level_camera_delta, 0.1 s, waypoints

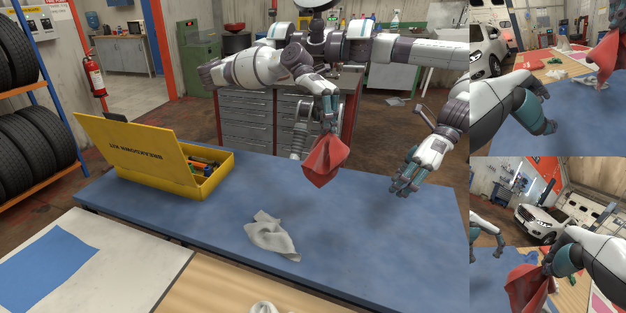R 244 350 722, 9 91 -41, 17 -42 -89, 0, tips 21 48 155, 31 65 155, 6 60 153. L 448 518 665, -45 89 9, 46 14 88, 57, tips 21 -21 153, 29 -99 155, 6 -98 155. Base. Camera 668, -4 51 86, 100 7 0

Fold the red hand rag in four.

R500500500t502525492i498486495m500497498 L489496507504493508490t500495500i500507500m500508500 B500500500
